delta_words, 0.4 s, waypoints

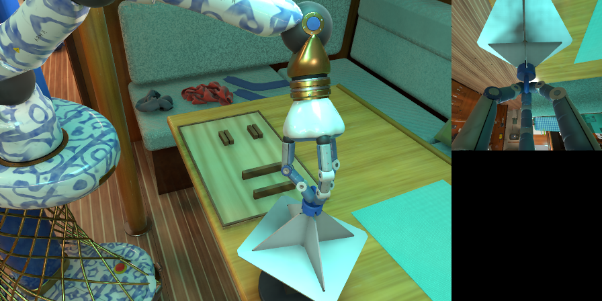R 143 397 399, 10 87 -49, 92 -27 -29, 3, tips 0 -10 146, 8 5 146, -8 4 146. Camera 684, 0 61 79, 100 0 0

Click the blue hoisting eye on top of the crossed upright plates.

R down 14 near 1 tipaway 0 close 3t500510495i487491491m513493492
